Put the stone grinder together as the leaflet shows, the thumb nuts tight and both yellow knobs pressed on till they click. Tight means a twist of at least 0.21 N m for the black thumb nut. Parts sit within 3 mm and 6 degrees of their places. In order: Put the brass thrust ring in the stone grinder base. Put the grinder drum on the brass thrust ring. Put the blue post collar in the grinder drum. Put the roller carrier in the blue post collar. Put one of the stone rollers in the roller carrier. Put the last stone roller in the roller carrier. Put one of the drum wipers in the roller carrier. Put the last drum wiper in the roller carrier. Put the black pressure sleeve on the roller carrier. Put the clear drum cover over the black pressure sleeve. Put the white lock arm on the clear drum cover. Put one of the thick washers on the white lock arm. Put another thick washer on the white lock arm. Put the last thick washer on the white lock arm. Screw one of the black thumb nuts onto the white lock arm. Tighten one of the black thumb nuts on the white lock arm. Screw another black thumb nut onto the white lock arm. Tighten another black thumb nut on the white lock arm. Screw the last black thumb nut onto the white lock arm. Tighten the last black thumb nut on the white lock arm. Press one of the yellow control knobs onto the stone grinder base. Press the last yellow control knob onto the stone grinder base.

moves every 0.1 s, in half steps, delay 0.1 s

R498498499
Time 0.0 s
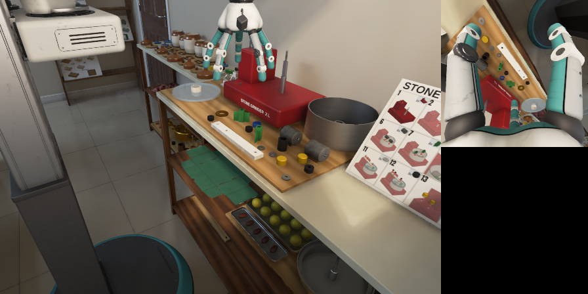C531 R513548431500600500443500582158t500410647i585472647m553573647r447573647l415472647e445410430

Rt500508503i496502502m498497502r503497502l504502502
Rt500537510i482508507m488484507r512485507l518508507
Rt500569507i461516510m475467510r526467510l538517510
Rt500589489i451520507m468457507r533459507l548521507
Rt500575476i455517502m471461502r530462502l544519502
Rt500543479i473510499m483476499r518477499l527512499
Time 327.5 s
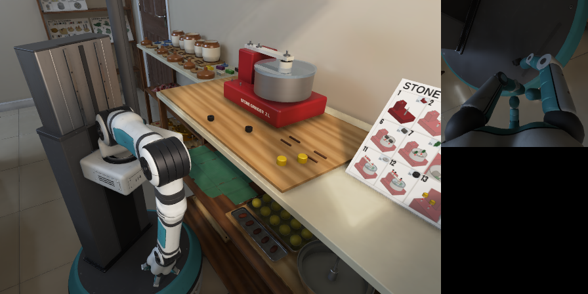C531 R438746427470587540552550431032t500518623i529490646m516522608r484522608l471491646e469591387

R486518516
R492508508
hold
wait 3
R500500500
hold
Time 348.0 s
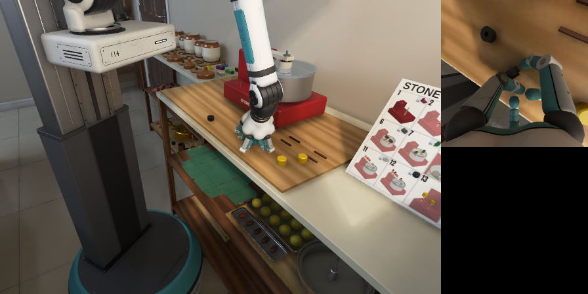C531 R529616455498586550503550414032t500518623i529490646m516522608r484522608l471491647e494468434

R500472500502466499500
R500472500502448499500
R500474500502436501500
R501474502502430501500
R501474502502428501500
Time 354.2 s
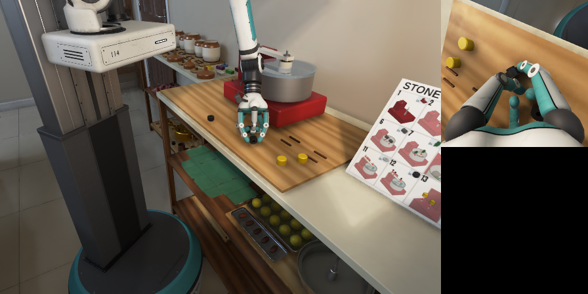C531 R529616459502584446497554584032t500518622i519495651m516522608r484522608l480495651e493468482

R498480494548500501500
R498484494540500501500
R498486494534500501500
R499488496534500501500
R496490495532500501500
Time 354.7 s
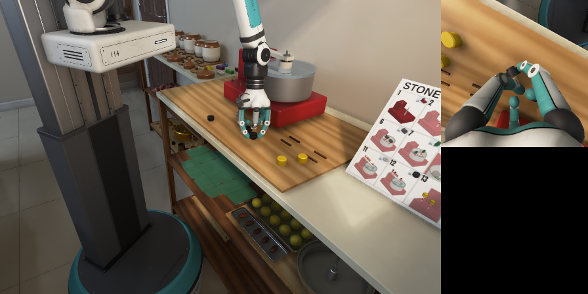C531 R529611459500598481496519598032t500518622i519495651m516522608r484522608l480495651e490456466

R498492494532500501500
R498494494529500500500
R498494494529500500500
R496494495529500500500
R498496494535500500500
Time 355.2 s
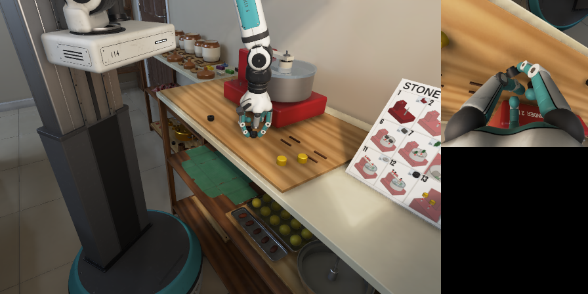C531 R529610459499600508496492600032t500518622i519495651m516522608r484522608l480495651e489454454

R498498492544498502500
R499498490550498500500
R499502488556500501500
R499508488563500501500
R498512486561500502500
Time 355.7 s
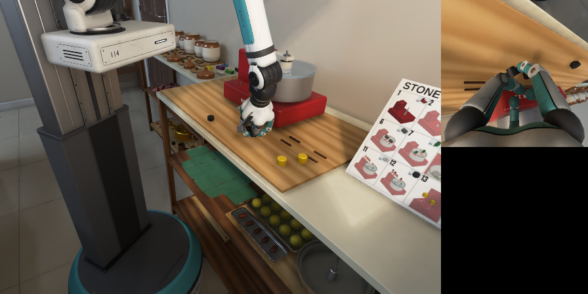C531 R529609458497588547496453588032t500518622i519495651m516522608r484522608l480495651e491461438

R498514486554500501500
R497512490540500501500
R496510495527500501500
R495504497515500500500
hold
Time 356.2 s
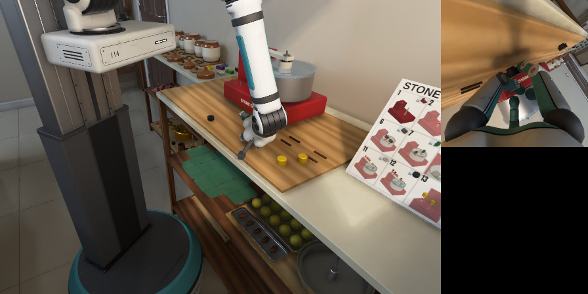C531 R529612456496561579497420561032t500518622i519495651m516522608r484522608l480495651e494480422

hold
hold
hold
R498506499
R498514501
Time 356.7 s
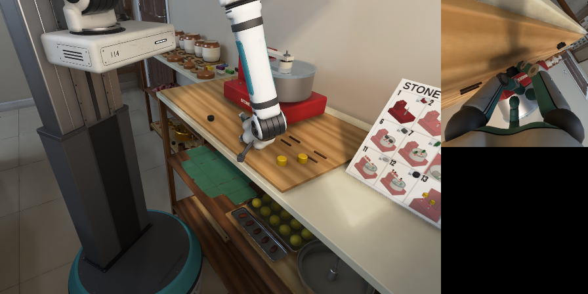C531 R529612456496559581497419559032t500518622i519495651m516522608r484522608l480495651e494482422

R498518501
R498514499
R498506499
hold
hold
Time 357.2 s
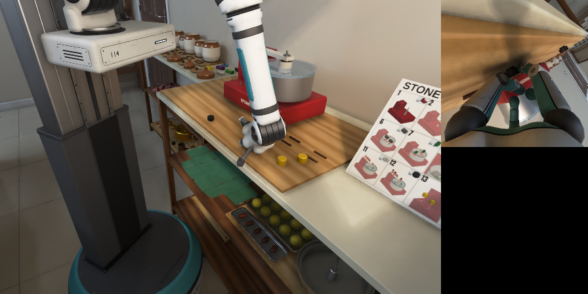C531 R529616456496559581498419559032t500518622i519495651m516522608r484522608l480495651e495485421

Rt500500501i507497500l493497500
Rt500501499
Rt500501498i507497500l493497500
Ri507497500l493497499
Ri504499499l493497499
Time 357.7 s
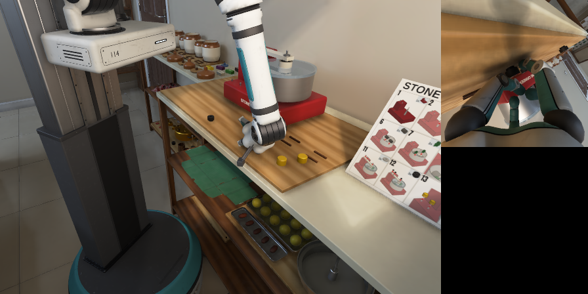C531 R529616456496559581497419559032t500518621i525492651m516522608r484522608l474493651e495485421

Rt500500501i502499498l493497499
Rl497498499
Rt500499502l501499499
Ri500500501l505500500
Rl508501501
Rl507501501
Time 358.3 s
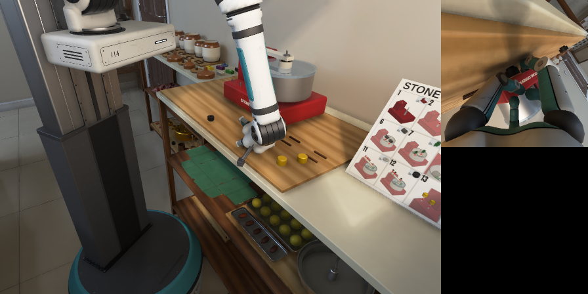C531 R529616456496559581497419559032t500518623i528491649m516522608r484522608l470491649e495485421

Ri499501500l507501500
R498496501i498501500l503501500
R498482501i499500499l498500500
R496462501i501499498l494499499
R494440502i503498498l493498499
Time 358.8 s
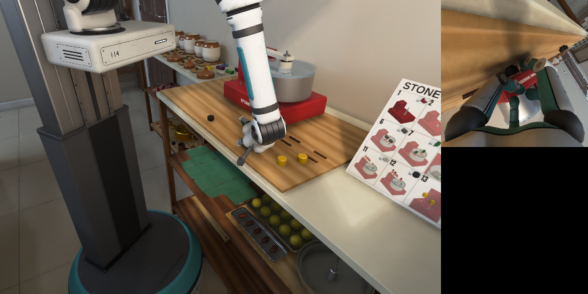C531 R529615456496559581498419559032t500518623i526492649m516522608r484522608l478492650e495484421

R493428504l494498499
R493432506i502499499l497499498
R493442506
R497458503
R496472501
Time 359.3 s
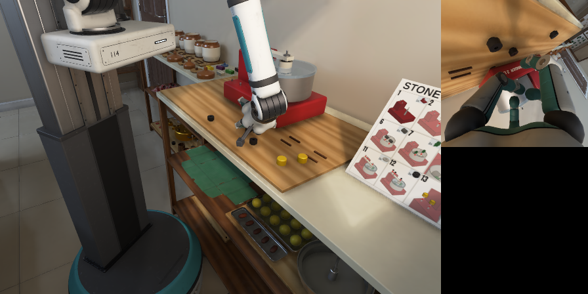C531 R528599457496559580498419559032t500518623i529491647m516522608r484522608l471491647e491469424

R496486501
hold
hold
hold
Rt500496505i503499501m500501504r499501504l497499501
Rt500480517i516495504m506508521r494508521l484495504
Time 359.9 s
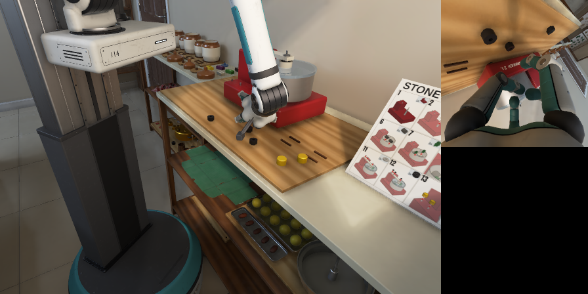C531 R528595458496559581498419559032t500518623i529490647m516522608r484522608l471491647e489466425

Rt500436530i533489505m520527537r481527537l464488505
Rt500414521i546485500m529540532r471540532l456486500
Rt500425506i538488496m530541515r470542515l460487495
Ri526492494m519526502r481526502
Rt500477494r491513499
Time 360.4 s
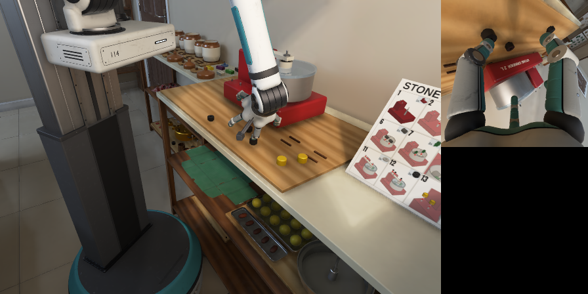C531 R528595458496559581498419559142t500426652i577475649m547566648r452566648l422475649e489466425

Rt500487496m503504499
hold
hold
R498500501491488498500t500507500i496501500m498497500r503497500l504501500
R498504501481476497500t500511500i493502500m496494500r505494500l507502500
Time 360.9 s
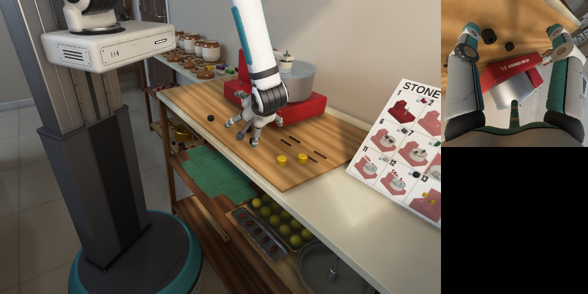C531 R528595458495559580497420559158t500409647i585473646m552572647r447573647l415473646e489466425

R501506504467462495500t500511500i491503500m495492500r506492500l509503500
R501508504460450491500t500509499i490503500m494492500r506492499l510503500
R502510506456444483500t500507500i490503500m494492500r506492499l510503500
R500510506457442479500t500506500i490503500m494492500r506492500l510503500
R497510505460442476500t500505500i490503500m494491500r506492500l510503500
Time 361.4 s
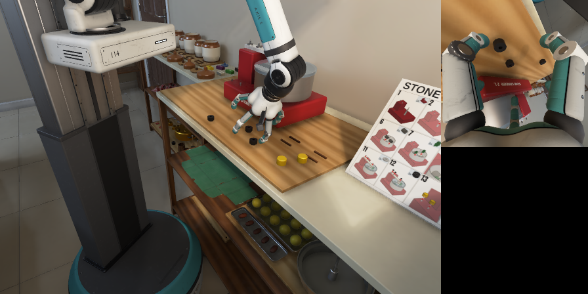C531 R528599458475583550462444574133t500426647i570477647m544560647r457560647l430477647e491461437

R497512505461444472500t500506500i489503500m493491500r506491500l511504500
R495512505464444467500t500506500i489504500m493491500r506491500l511504500
R493510504469446465500t500507500i489504500m493491500r506491500l511504500
R493510504476452467500t500508500i489504500m494491500r507491500l511503500
R495508504482460472500t500509500i489503500m494491500r507490500l511503500
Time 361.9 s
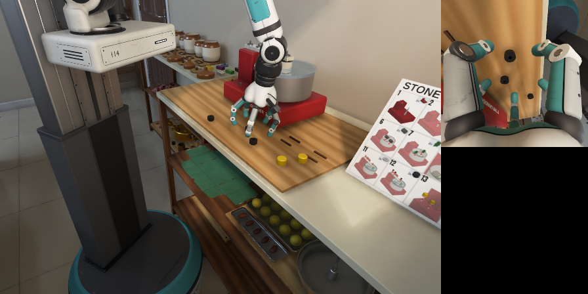C531 R528603458487599509417484553104t500435647i554483647m534547647r466547647l446483647e488452453

R496506501488472480500t500509500i489503500m493491500r507490500l511504500
R496504499494482487500t500509500i489504500m493490500r507490500l511504500
R496500499498492492500t500509500i489504500m493490500r507491500l511504500
Rt500510500i489504500m493490500r507491500l511504500
Rt500510500i489504500m493490500r507491500l511504500
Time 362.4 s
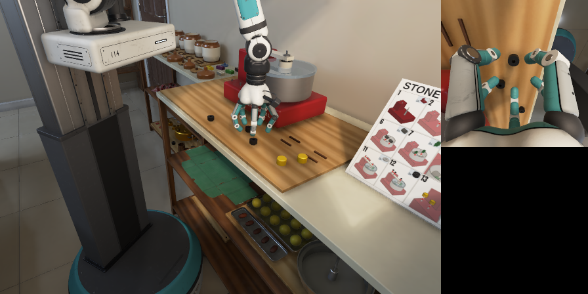C531 R528604458500600500407500537072t500450647i538488647m524533647r476533647l463488647e485449457

Rt500511500i495502500m496495500r503495500l505502500
Rt500511500i495502500m497495500r503495500l505501500
Rt500511500r502496500
Rt500506500
Rt500506500
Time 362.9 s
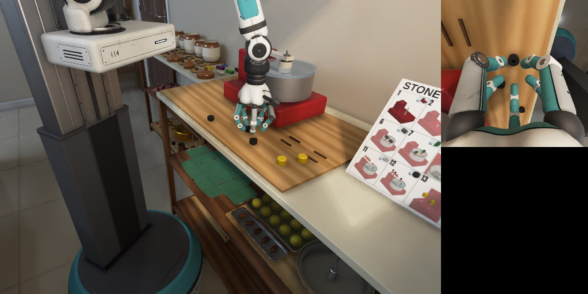C531 R528604458500600500407500537046t500467647i529491647m518524647r482524647l472491647e485449457

Rt500504498i493502497m496495497r504495497l506502497
Rt500502500i499500500m499500500r501500500l500500499
Rm500501500r500501500l499500500
hold
hold
R503518495
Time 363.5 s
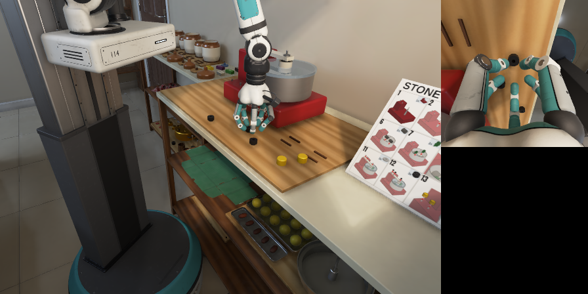C531 R528604458500600500407500537042t500471647i527491647m517523647r483523646l473491646e485449457

R508538492
R506548492
R501546496
R497534497
R498522499
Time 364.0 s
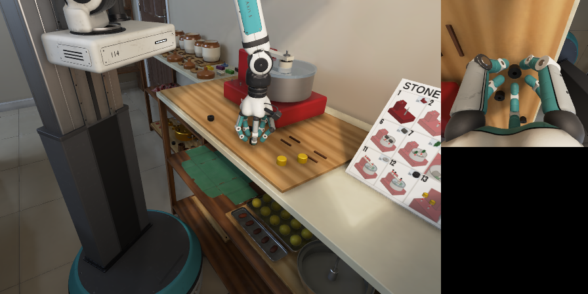C531 R529615457500600500407499537042t500471647i527491647m517523647r483523646l473491646e491457457

hold
hold
R498498499
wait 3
Rt500504500i496501500m498497500r502497500l503501500
Rt500508500i493502500m496494500r504494500l506502500
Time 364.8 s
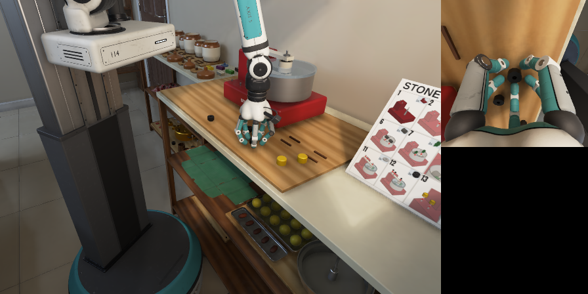C531 R529617457500600500407500537042t500471647i527491647m517523647r483523646l473491646e492459456

Rt500511499i490503499m494492500r506492500l509503500
Rt500506499i494502499r504494500l510503500
Rt500506500i495502500m497495500r503496500l505501500
Rt500501499i499500499m499498499r501498499l501500499
Rt500507496i490503494m494491494r506491494l509503494
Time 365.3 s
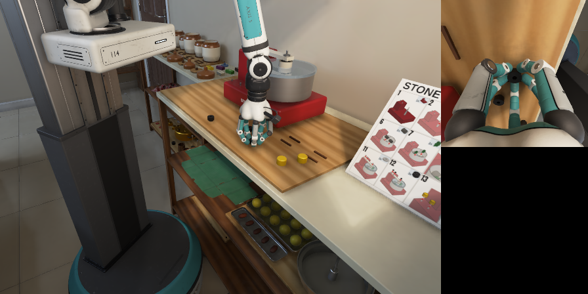C531 R529617457500600500407500537025t500480647i519494647m512517648r488517647l481494647e492459456

Rt500512492i482506489m489484488r511485489l517506489
Rt500516491i478507487m486481486r514482486l521507487
Ri479507487m487482487r513482487
hold
hold
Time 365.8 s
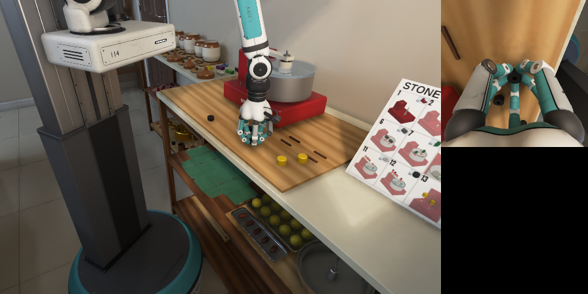C531 R529617457500600500407500537022t500482646i517493646m511516646r489516646l482494646e492459456

R498476501500496500500i480508487
R499450502500494500500
R500426506500490500500
R503412512500486500500
R507408519500486500500
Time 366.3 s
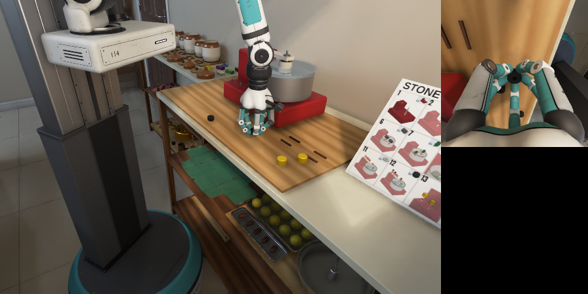C531 R530606458500600500405500532022t500482646i517494646m511516646r489516646l482494646e488452457

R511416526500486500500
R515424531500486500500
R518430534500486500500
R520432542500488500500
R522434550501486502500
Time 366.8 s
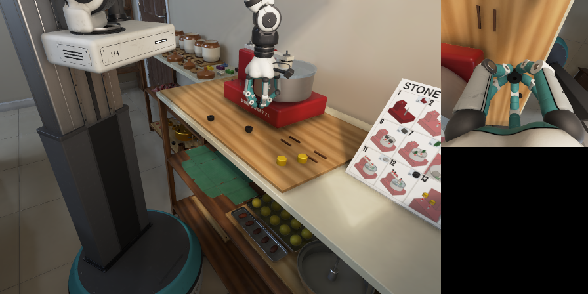C531 R534585466501600500402501519022t500482646i517494646m511516646r489516646l482494646e476439461

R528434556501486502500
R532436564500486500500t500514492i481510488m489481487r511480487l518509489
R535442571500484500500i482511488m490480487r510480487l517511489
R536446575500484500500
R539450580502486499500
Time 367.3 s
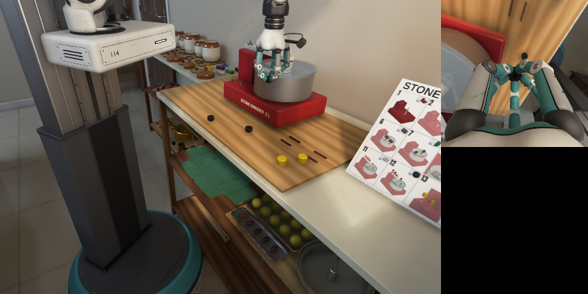C531 R543568483500600499400500505017t500484645i515495644m510514645r490514645l485494644e470435467

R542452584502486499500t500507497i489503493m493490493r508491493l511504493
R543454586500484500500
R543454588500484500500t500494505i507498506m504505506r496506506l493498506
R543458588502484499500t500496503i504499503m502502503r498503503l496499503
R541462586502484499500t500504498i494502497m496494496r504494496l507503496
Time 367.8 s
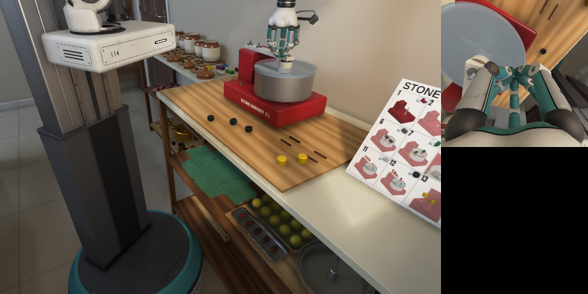C531 R555556507500600499400500491010t500487645i511496644m507510645r492510644l488496644e472439476

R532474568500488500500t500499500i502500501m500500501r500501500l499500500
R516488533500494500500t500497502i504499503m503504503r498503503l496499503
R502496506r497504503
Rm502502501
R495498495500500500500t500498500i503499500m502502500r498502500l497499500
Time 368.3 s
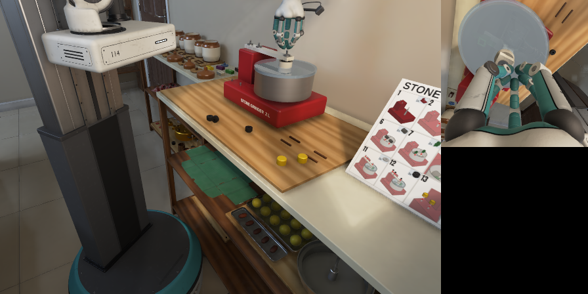C531 R560552518499600499401499484015t500484647i514495646m509513647r491512646l485495646e476444482

R481504485500502500500t500495500i506498500m503505500r497505500l494498500
R466510468500506500500t500491500i509497500m505507500r495507500l492497500
R450516448500510500500t500490500i510497500m506509500r494509500l490497500
R438522436500514500500t500492500i508497500m505507500l492497500
R436526437499514498500
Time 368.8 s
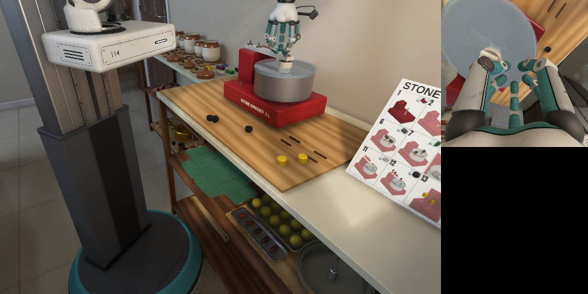C531 R553555510499600499401499489035t500474647i524492646m515520646r485520646l476492646e473440479

R439530440499514498500i503499501r498502501
R442538442500514500500
R444546441500514500500
R447552446500514500500
R452552453500514500500
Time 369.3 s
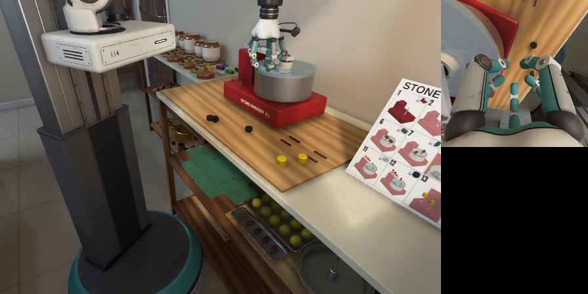C531 R538566494500600500400500502042t500471647i528491647m517523647r483523647l473491646e466433473

R460554461500514500500
R466554466500514500500
R469560469500512500500
R472566473500512500500
R477572477500514500500
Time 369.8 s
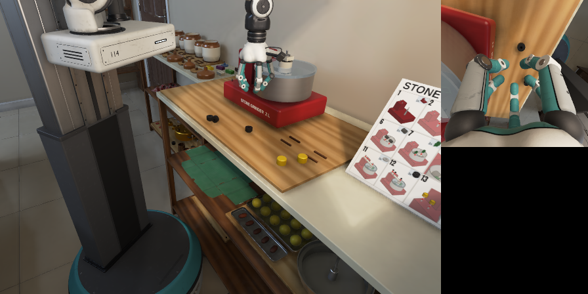C531 R528582484500600500401500515042t500471647i528491647m517523647r483523647l473491646e470435470

R481576483500514500500
R484574488499512498500
R490568493499510498500
R495550495500506500500
R497532497500504500500
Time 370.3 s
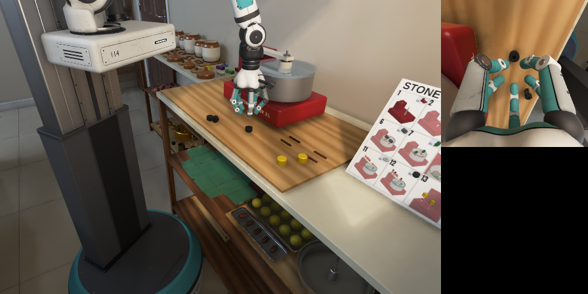C531 R525601481500600500403500526042t500471647i528491647m517523647r483523647l473491646e481446471

R498512499
hold
hold
R498498501
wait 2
R498498499
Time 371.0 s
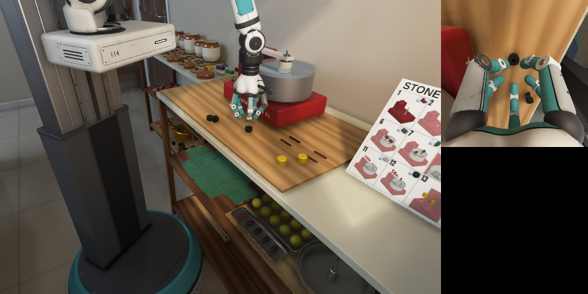C531 R525604481500600500404500527042t500471647i528491647m517523647r483523647l473491646e484449472

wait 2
R504516493
R509536489
R507548490
R503546495
R498536499499502498500
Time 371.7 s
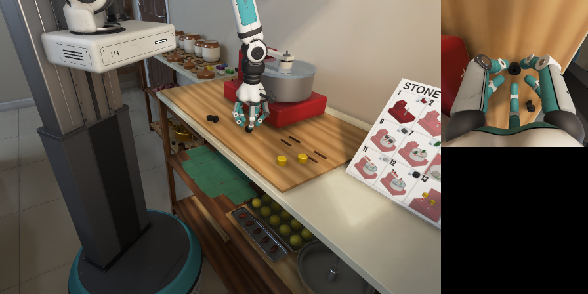C531 R527612479499600500404499527042t500471647i528491647m517523647r483523647l473491646e488454471

R498522499
R496510499
hold
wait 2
Rt500504500i496501500m498497500r503497500l502501501
Rt500507500i493502500m496494500r505494500l506502501
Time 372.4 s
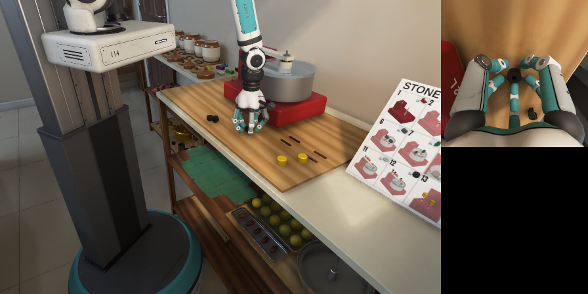C531 R527617479500600500404500528042t500471647i528491647m517523647r483523647l473491646e491459472

Rt500510500i490503500m494492500r506492500l509503500
Rt500505500i494502500r504495500
Rt500505500i494502500m497496500r504495500l506502500
Rt500501499i498501499m499499499r502498499l501501499
Rt500507496i490503494m494492494r506491494l509503495
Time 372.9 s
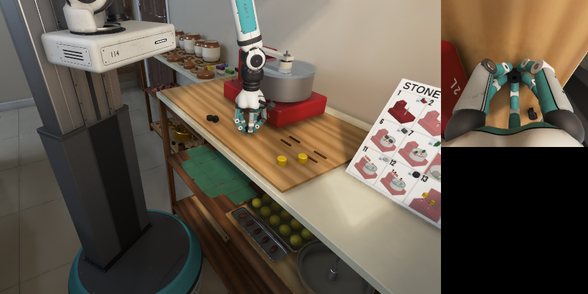C531 R527617479500600500404500528025t500480647i519493647m512517647r488517648l480493647e491459472

Rt500513493i482506489m489485489r511484488l517506489
Rt500516491i478507486m486481486r514480485l522507486
Ri479507487m487482487l521507487
Rm487483488r514482487
hold
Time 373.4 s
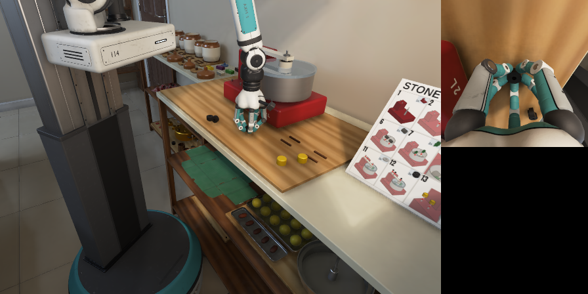C531 R527617479500600500404500528022t500481646i517494646m511515646r489515646l482494646e491459472

Rl521506487
hold
hold
R498482499
R498468499
R498460501
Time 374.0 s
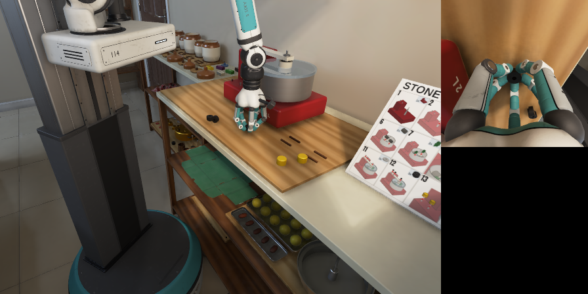C531 R527615479500600500404500528022t500481646i517494646m511515646r489515646l482494646e490458472

R498460501
R500466500
R498478499i480508487l521505487
R498488499
hold
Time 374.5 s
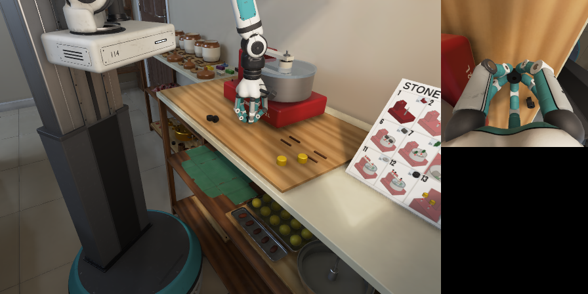C531 R527607479500600500404500528022t500481646i517494646m511515646r489515646l482494646e486451471

hold
hold
hold
R498476501502496499500
R499452502502492499500
R502428508500488500500
